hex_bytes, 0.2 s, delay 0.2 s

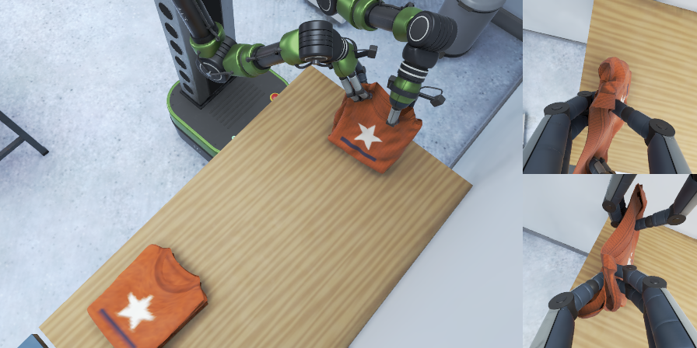R 267 919 565, 56 75 -35, -30 -21 -93, 2, tips 0 -10 147, 12 8 148, -12 9 147. L 343 916 490, 14 98 -11, -58 -1 -81, 3, tips 0 8 143, 12 -13 145, -12 -12 146. Base. Camera 1102, 0 94 35, 100 -1 0

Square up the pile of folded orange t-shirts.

8A783E745800800800FFF800800800800800800800800800822806703800800800FF7800800800800800800800800800800800800
